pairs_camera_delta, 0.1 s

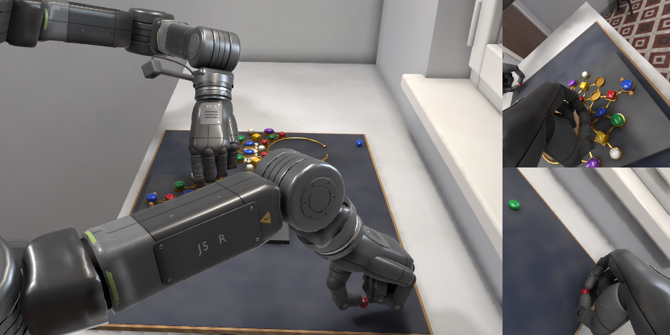R 139 170 667, -1 88 48, 96 -14 26, 1, tips 18 35 106, 18 57 108, 7 44 66, -10 41 59, -22 41 53. L -76 28 899, -1 87 49, -2 -49 87, 0, tips 17 -40 106, 20 -51 107, 6 -43 68, -9 -40 59, -21 -40 54. Base. Camera 491, 1 -88 -48

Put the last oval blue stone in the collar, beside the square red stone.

R: position x=-30 y=-33 z=+43 rotation rx=+0.0 ry=+1.3 rz=+0.8 grip=-1 thumb thumb_x=+0 thumb_y=+3 thumb_z=-1 index index_x=+1 index_y=-4 index_z=-2 middle middle_x=+0 middle_y=+0 middle_z=+0 ring ring_x=+0 ring_y=+0 ring_z=+0 little little_x=+0 little_y=+0 little_z=-1 | L: position x=+53 y=-20 z=+30 rotation rx=+0.1 ry=-12.7 rz=-7.0 grip=+8 thumb thumb_x=+0 thumb_y=+9 thumb_z=+1 index index_x=-2 index_y=-11 index_z=+1 middle middle_x=+0 middle_y=+0 middle_z=+6 ring ring_x=+0 ring_y=+0 ring_z=+5 little little_x=+0 little_y=+0 little_z=+3 | base forward=+0 left=+0 turn_left=+0.0
